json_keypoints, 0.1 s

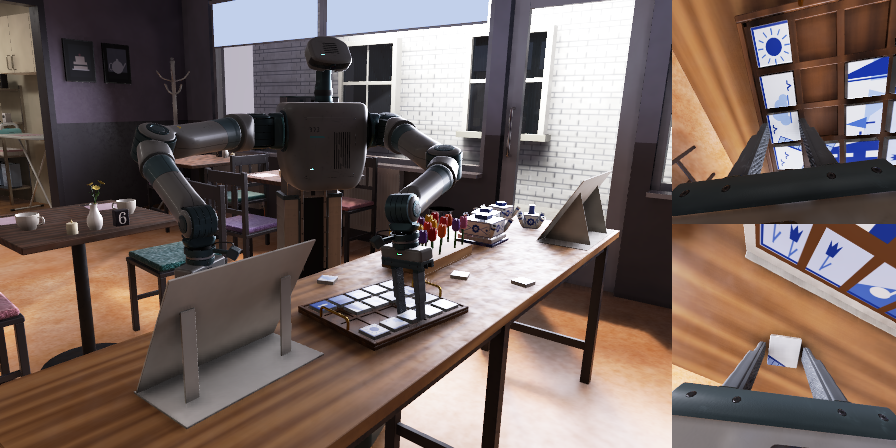R 643 -492 757, 0 0 -100, 74 -67 0, 63. L 743 -3 776, 9 9 -99, -93 -35 -11, 51. Base. Camera 1804 -591 1276, -91 33 -23, 34 94 1
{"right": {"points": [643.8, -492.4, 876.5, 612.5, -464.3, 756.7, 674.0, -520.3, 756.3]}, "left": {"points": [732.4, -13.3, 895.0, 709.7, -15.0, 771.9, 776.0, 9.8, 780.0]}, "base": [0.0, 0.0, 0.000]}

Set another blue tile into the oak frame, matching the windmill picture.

{"right": {"points": [644.0, -492.8, 876.0, 621.1, -471.3, 756.1, 667.1, -513.2, 756.0]}, "left": {"points": [742.3, -5.0, 888.0, 714.4, -15.2, 767.6, 772.6, 6.8, 768.4]}, "base": [0.0, 0.1, 0.001]}
